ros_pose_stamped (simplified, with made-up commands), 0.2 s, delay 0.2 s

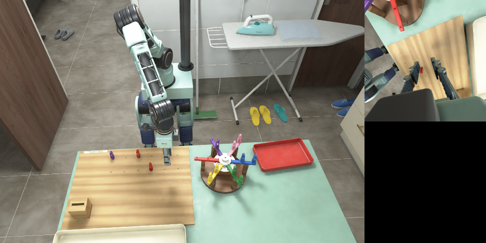R 505 29 189, 0 0 -100, 100 -9 0, 38. Base. Camera 1163 82 1131, -67 1 -74, 4 100 -2
pose: {position: {x: 0.5049, y: 0.0294, z: 0.1890}, orientation: {x: 0.737, y: 0.676, z: 0.003, w: 0.000}}
gripper: {position: 0.0384}
base: {forward: 0.0000, left: 0.0000, turn_left: 0.000}

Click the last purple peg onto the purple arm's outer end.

pose: {position: {x: 0.4561, y: -0.0791, z: 0.1625}, orientation: {x: 0.727, y: 0.687, z: 0.003, w: 0.000}}
base: {forward: 0.0000, left: 0.0001, turn_left: 0.000}
